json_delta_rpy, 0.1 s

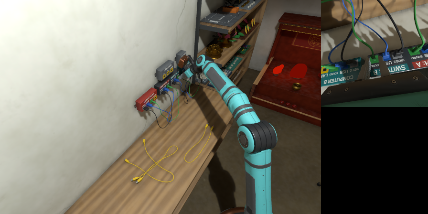R 896 -442 272, 72 9 -69, -12 99 0, 24. Camera 213 449 1037, 52 -51 -68, -73 -68 -6

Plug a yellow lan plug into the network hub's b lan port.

{"arm": {"position": {"x": -14.1, "y": 16.8, "z": 0.6}, "rotation": {"roll": -0.6, "pitch": -0.1, "yaw": 2.1}}}
